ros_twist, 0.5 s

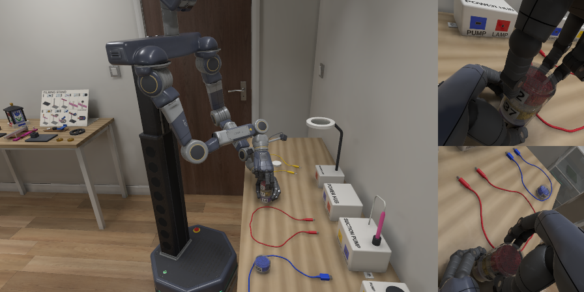R 466 -58 91, 0 -1 -100, 48 -88 1, 46, tips 14 13 124, 24 74 125, 6 75 125, -10 43 56, -22 42 51. L 463 -54 21, 14 -80 -58, -99 -17 0, 43, tips 15 -17 124, 24 -74 125, 7 -75 126, -10 -43 56, -22 -42 51. Base. Camera 731 -1014 729, -41 81 -42, 90 43 -5

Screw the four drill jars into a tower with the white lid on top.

right_twist: {linear: {x: 0.001, y: 0.000, z: -0.002}, angular: {x: 0.00, y: 0.02, z: 1.54}}
right_gripper: {position: 0.061}
right_thumb: {thumb_x: 0.002, thumb_y: -0.013, thumb_z: 0.000}
right_index: {index_x: 0.000, index_y: 0.017, index_z: 0.000}
right_middle: {middle_x: 0.000, middle_y: 0.015, middle_z: 0.000}
right_ring: {ring_x: 0.000, ring_y: -0.004, ring_z: 0.008}
right_little: {little_x: 0.000, little_y: -0.003, little_z: 0.010}
left_twist: {linear: {x: 0.001, y: -0.001, z: 0.000}, angular: {x: 0.00, y: -0.01, z: -0.24}}
left_gripper: {position: 0.028}
left_thumb: {thumb_x: 0.000, thumb_y: 0.000, thumb_z: 0.000}
left_index: {index_x: 0.000, index_y: 0.000, index_z: 0.000}
left_middle: {middle_x: 0.000, middle_y: 0.000, middle_z: 0.000}
left_ring: {ring_x: 0.000, ring_y: 0.000, ring_z: 0.000}
left_little: {little_x: 0.000, little_y: 0.000, little_z: 0.000}
cmd_vel: {linear: {x: 0.000, y: 0.000}, angular: {z: 0.000}}
